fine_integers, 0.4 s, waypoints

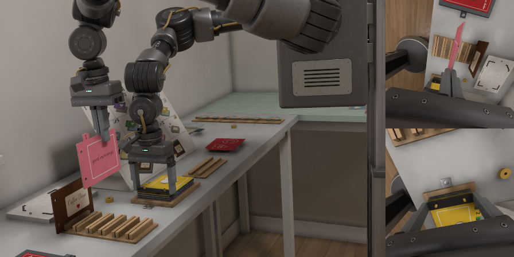R 471 47 43, 0 0 -100, 98 -22 0, 96. L 522 205 223, -4 1 -100, 98 -22 -4, 1. Base. Camera 42 1255 499, 24 -94 -24, -97 -23 -8
47091,4693,4251,24511,19638,-14,9563,52225,20481,22316,-24267,-19464,446,76,0,0,0

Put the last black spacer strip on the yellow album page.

47091,4677,4055,24511,19628,1,10963,52215,20458,22333,-24268,-19471,439,25,2,0,2
